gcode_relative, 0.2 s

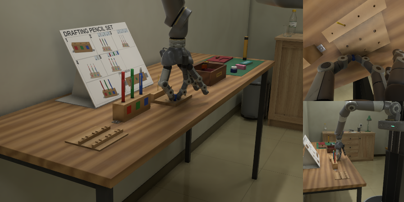R 338 -460 39, 0 0 -100, -85 -52 0, 5, tips 0 -16 175, 30 115 165, 0 13 178, -30 114 166. Base. Camera 361 893 417, 5 -96 -29, -100 -5 1

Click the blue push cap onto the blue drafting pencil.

G91 G1 X0.0 Y-0.1 Z9.4 A0.0 B0.0 C0.0 S0.0
M100 (index) 0.0 -4.5 2.3
M100 (ring) 0.0 -4.8 2.5
